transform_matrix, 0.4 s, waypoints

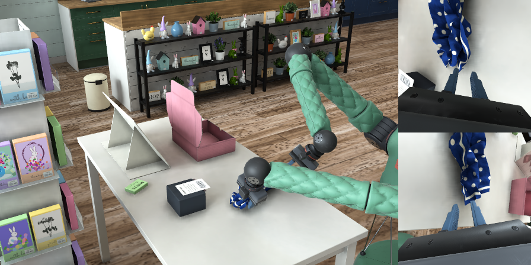R 673 -149 61, 50 -41 -77, 42 -66 62, 28. L 914 -41 65, -11 -46 -88, -19 88 -43, 28. Base. Camera 1584 1092 954, -36 -83 -42, -91 40 -2
right matrix: 0.757 0.421 0.500 0.673 0.634 -0.658 -0.406 -0.149 0.158 0.624 -0.765 0.061; gripper: 0.028
left matrix: -0.975 -0.188 -0.115 0.914 -0.117 0.882 -0.457 -0.041 0.187 -0.433 -0.882 0.065; gripper: 0.028
base: 0.000 0.000 0.000

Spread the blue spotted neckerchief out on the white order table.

right matrix: 0.757 0.408 0.510 0.692 0.634 -0.650 -0.419 -0.166 0.161 0.640 -0.751 0.027
left matrix: -0.975 -0.174 -0.142 0.914 -0.111 0.923 -0.368 -0.063 0.195 -0.343 -0.919 0.028
